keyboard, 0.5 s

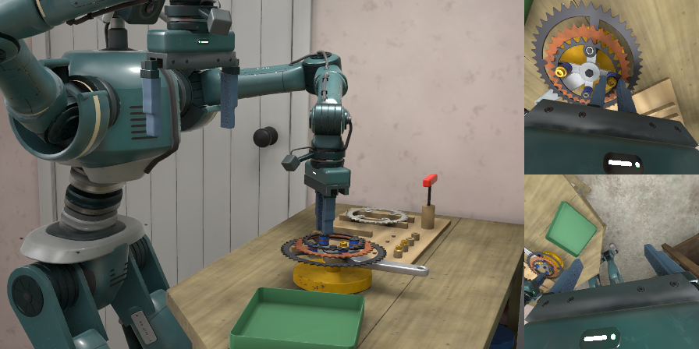R -91 133 996, 0 100 1, -74 0 -67, 110. L 126 388 1424, 0 100 0, -32 0 95, 20. Base. Camera 1339, 0 20 98, 100 -1 0

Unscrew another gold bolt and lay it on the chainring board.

L> r1 e59
